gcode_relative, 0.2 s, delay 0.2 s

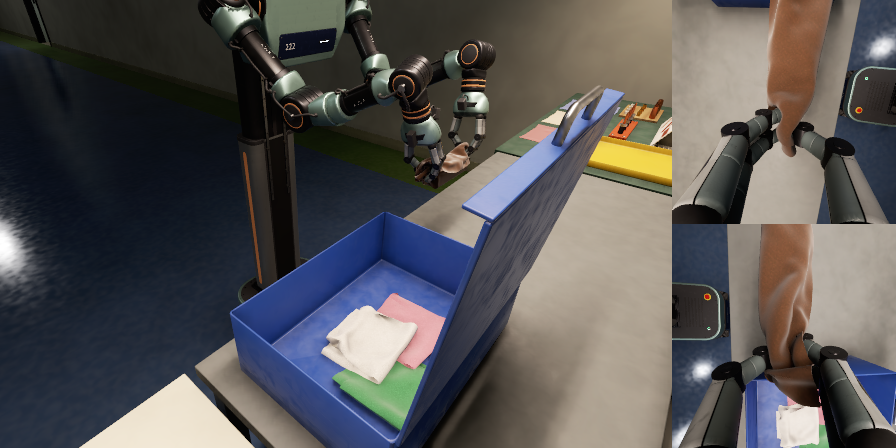R 617 -99 1063, 12 30 -95, 99 8 15, 0, tips 0 -10 146, 12 4 147, -12 6 148. L 618 95 1063, 17 -23 -96, -99 -8 -15, 0, tips 0 8 146, 12 -4 148, -12 -2 147. Base. Camera 1027 -874 1458, -57 63 -54, 74 67 0

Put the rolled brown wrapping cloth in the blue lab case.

T1 G91 G1 X-0.3 Y0.2 Z0.2
T2 G91 G1 X-0.3 Y0.2 Z0.2 A0.0 B0.0 C0.0 S0.3
M100 (base) 0.2 -3.2 0.0
